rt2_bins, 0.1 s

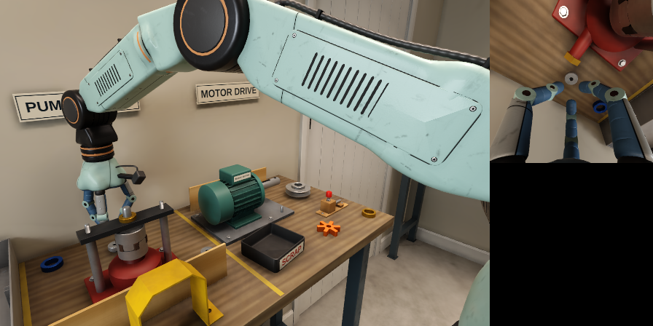R 599 254 75, 1 1 -100, -15 99 1, 29, tips 0 -22 147, 19 11 147, -20 11 147. Base. Camera -28 329 390, 77 -55 -31, -58 -81 -2

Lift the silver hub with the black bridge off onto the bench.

0 121 127 142 128 129 115 209 128 127 129 129 128 129 128 128 129 128 128 128
